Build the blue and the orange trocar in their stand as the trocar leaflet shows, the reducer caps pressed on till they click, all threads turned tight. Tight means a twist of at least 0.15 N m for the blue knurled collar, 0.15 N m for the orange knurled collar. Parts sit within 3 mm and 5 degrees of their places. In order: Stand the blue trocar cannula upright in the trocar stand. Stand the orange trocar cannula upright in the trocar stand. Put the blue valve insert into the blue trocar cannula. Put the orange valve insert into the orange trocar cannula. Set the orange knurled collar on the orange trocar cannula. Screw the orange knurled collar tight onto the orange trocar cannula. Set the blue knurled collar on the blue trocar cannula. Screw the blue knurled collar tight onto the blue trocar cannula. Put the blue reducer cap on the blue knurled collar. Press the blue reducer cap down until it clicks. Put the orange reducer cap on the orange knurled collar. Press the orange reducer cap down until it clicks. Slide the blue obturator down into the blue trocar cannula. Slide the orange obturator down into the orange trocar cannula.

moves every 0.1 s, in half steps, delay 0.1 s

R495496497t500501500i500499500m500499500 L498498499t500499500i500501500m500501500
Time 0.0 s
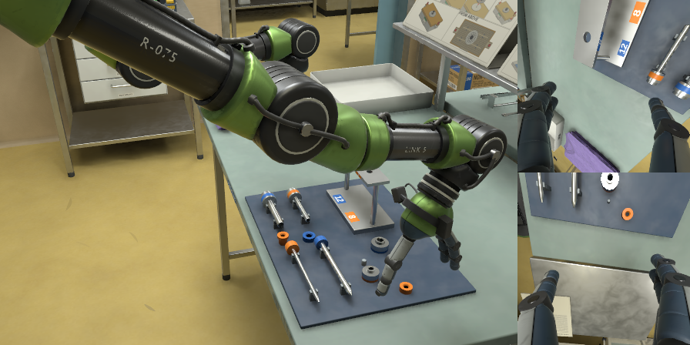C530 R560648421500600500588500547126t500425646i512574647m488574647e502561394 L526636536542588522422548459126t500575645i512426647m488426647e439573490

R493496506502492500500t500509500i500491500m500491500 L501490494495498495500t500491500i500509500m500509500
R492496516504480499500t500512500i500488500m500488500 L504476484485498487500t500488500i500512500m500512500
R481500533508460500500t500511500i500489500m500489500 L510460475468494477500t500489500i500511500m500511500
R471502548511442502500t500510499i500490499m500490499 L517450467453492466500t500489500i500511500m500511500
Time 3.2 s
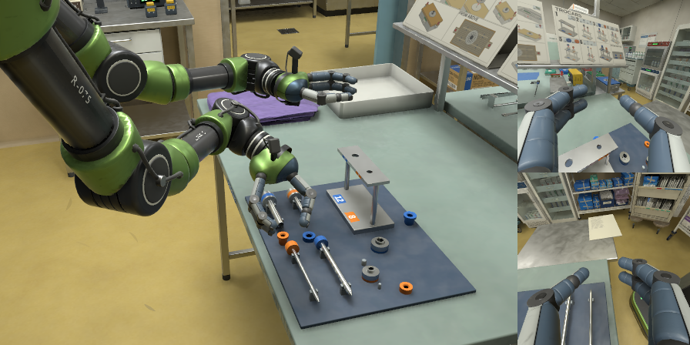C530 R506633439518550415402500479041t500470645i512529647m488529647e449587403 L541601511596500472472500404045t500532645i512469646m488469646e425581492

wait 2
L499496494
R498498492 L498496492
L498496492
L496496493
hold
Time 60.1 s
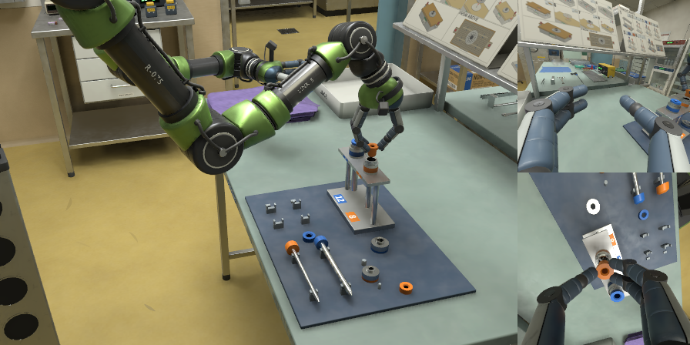C530 R556630506496600501400496503015t500483644i512516646m488515646e471606465 L530621594597500476476500403045t500532645i512469646m488469646e415603570

R498510500
R498512499
R498512499
R498512499
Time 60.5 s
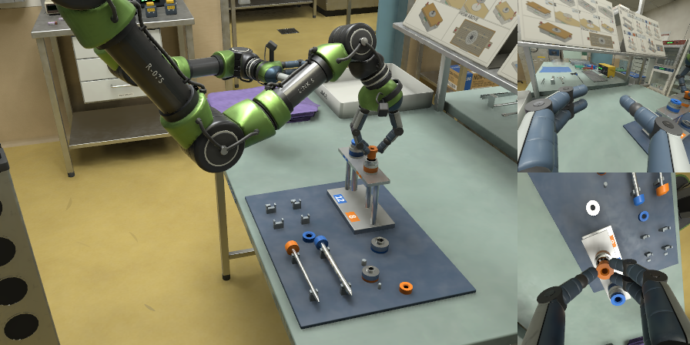C530 R556632506495600498400495503015t500483644i512516646m488515646e471605466 L530621594597500476476500403045t500532645i512469646m488469646e415603570

R500512498
R500512498
R500512498
R498512499
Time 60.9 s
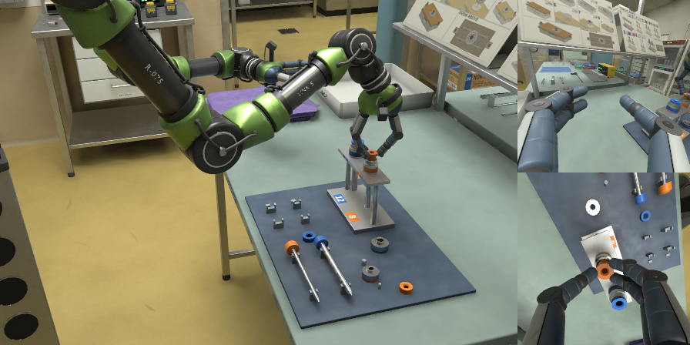C530 R556634506495600498400495503015t500483644i512516646m488515646e471606466 L530621594597500476476500403045t500532645i512469646m488469646e415603570

R498510499
R498506499
hold
R498500499
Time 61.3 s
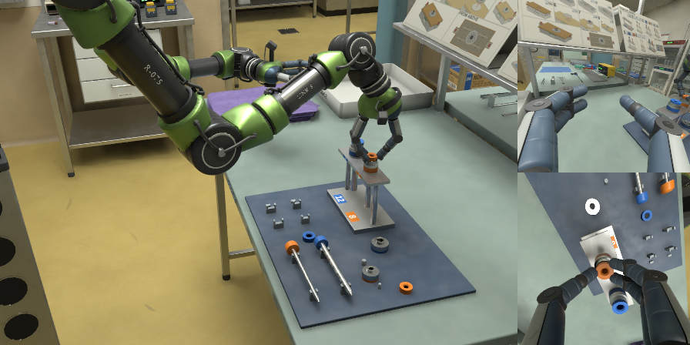C530 R556636506495600498400495503015t500483644i512516646m488515646e470606465 L530621594597500476476500403045t500532645i512469646m488469646e415603570

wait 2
Rt500505499i500494498m500495499
R498500499t500499500i500499500m500499500
Rt500499500i500501500m500502500
Rt500498500i500503500m500503500
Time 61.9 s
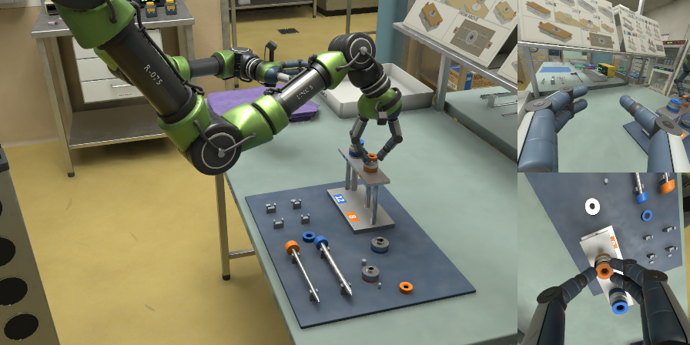C530 R556636506495600498400495503017t500482645i512516647m488515647e470606465 L530621594597500476476500403045t500532645i512469646m488469646e415603570

Rt500497500i500504500m500504500
Rt500494500i500508500m500508500
hold
Ri500504500
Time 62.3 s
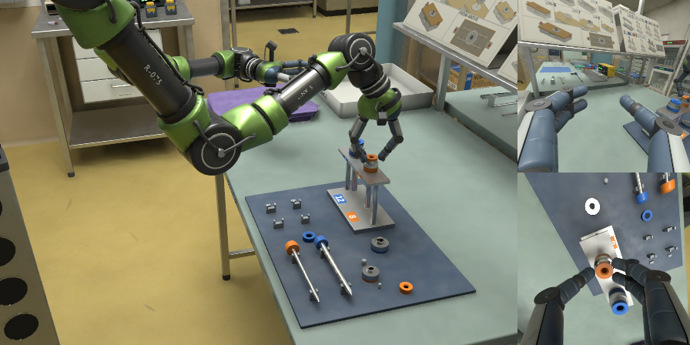C530 R556636506495600498400495503025t500478645i512521647m488520647e470606465 L530621594597500476476500403045t500532645i512469646m488469646e415603570

Rt500498500
hold
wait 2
R500494498
R500490498
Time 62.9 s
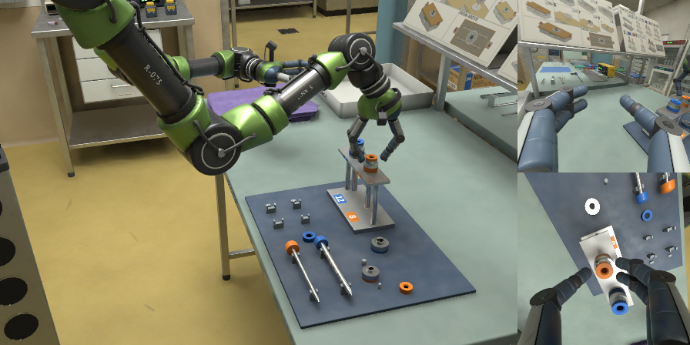C530 R556636506495600498400495503034t500474645i512525647m488525647e470606465 L530621594597500476476500403045t500532645i512469646m488469646e415603570

R498480499
R498468499
R496456491500504500500t500496500i500504500m500504500
R494446477500508500500
